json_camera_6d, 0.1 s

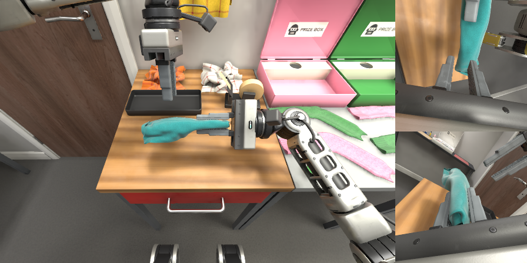R 9 -17 408, -100 0 0, 0 -99 -13, 22. L -62 -86 387, 1 87 49, -13 48 -87, 24. Base. Head 0 52. Camera 1249, 0 -62 -79
{"right": {"position": [0.009, -0.017, 0.408], "rotation": [-0.001, 0.130, -0.992, -0.004, -0.992, -0.130], "gripper": 0.022}, "left": {"position": [-0.062, -0.086, 0.387], "rotation": [0.991, 0.052, -0.120, -0.130, 0.483, -0.866], "gripper": 0.024}, "base": [0.000, 0.000, 0.000], "head": [0.000, 0.908]}

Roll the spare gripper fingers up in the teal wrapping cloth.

{"right": {"position": [0.009, -0.017, 0.407], "rotation": [-0.001, 0.017, -1.000, 0.003, -1.000, -0.017], "gripper": 0.012}, "left": {"position": [-0.070, -0.094, 0.387], "rotation": [0.981, 0.083, -0.173, -0.190, 0.523, -0.831], "gripper": 0.024}, "base": [0.000, 0.000, 0.000], "head": [0.000, 0.908]}
